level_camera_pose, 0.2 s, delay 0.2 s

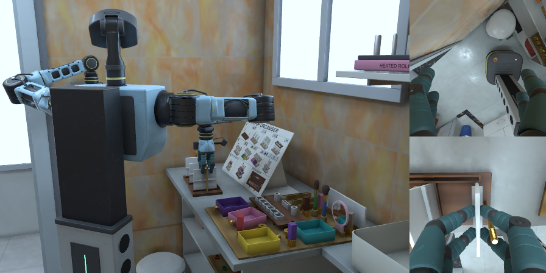R 2 462 1452, 0 100 -1, 22 -1 -97, 0, tips 19 -8 130, 19 8 131, -19 8 131, -19 -8 131. L -496 239 1588, 0 100 0, 93 0 -36, 112, tips 19 66 131, 19 -66 131, -19 -66 131, -19 66 131. Base. Camera 568, 0 21 98, 100 1 0
R500616613500600499522499403000t500500500i500500500m500500500r500500500 L376560647500600500593500464112t500500500i500500500m500500500r500500500 B500500500

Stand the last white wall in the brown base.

Rt500510496i500480489m500482491r500520489
